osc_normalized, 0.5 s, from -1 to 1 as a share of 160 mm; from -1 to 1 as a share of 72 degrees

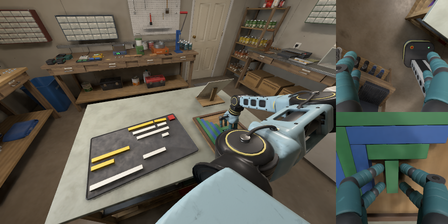R 154 -679 41, 0 0 -100, 86 -50 0, 25, tips 19 -20 131, 19 20 131, -19 21 131, -19 -20 131. L 393 410 304, 0 0 -100, 0 -100 0, 112, tips 19 66 131, 19 -66 131, -19 -66 131, -19 66 131. Base. Head -47 42. Camera 108 -62 616, 50 -55 -67, -73 -68 0

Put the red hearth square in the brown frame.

[-0.022, 0.022, 0.060, 0.089, 0.152, 0.007, 0.51, 0.000, -0.008, 0.000, 0.000, 0.009, 0.001, 0.000, 0.000, 0.000, 0.000, -0.008, 0.001, 0.001, 0.001, -0.001, 0.000, 0.000, 0.000, -1.00, 0.000, 0.000, 0.000, 0.000, 0.000, 0.000, 0.000, 0.000, 0.000, 0.000, 0.000, 0.000, 0.000, 0.000, 0.000, 0.000, 0.000]
